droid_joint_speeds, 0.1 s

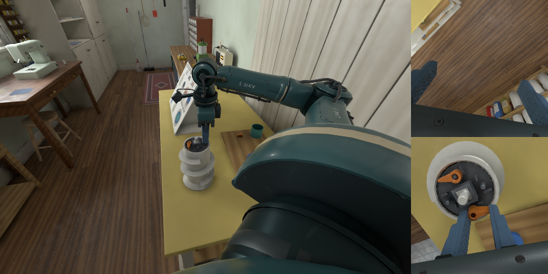R joints 57 83 -49 114 -90 100 -13, 370 -402 1003, 0 1 -100, 68 -73 0, 27. L joints 156 8 -130 64 -24 105 -140, 409 81 1344, 0 0 -100, 0 100 0, 110. Torso joints 403. Base. Head -50 38. Camera 85 -66 1344, 51 -60 -62, -76 -64 0

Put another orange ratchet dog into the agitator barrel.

[-0.06, 0.02, -0.04, 0.01, -0.04, -0.09, -0.01, 0.79, 0.00, 0.00, 0.00, 0.00, 0.00, 0.00, 0.00, 0.00, 0.000, 0.000, 0.000, 0.00, 0.00, 0.00]
